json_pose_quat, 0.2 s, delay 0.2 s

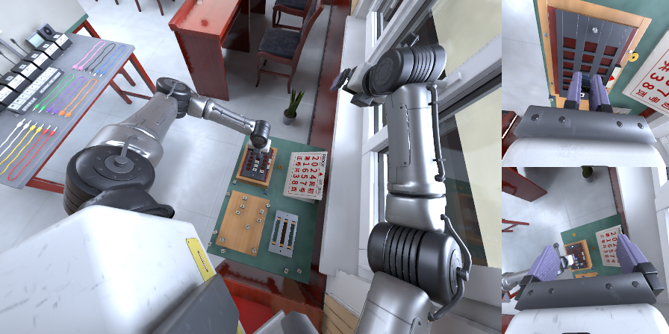R 633 206 517, 35 45 -82, 57 -80 -19, 94. L 423 340 140, -1 0 -100, 66 -75 0, 16. Base. Head 57 68. Camera 191 48 874, 20 31 -93, 84 -54 0
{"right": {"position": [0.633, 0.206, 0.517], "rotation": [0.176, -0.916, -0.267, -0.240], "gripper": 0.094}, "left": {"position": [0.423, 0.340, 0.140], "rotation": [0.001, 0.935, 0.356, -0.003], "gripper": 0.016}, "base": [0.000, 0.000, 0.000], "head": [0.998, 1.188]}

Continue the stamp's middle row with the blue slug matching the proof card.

{"right": {"position": [0.633, 0.206, 0.518]}, "left": {"position": [0.423, 0.340, 0.108], "rotation": [0.001, 0.935, 0.356, -0.001], "gripper": 0.007}}
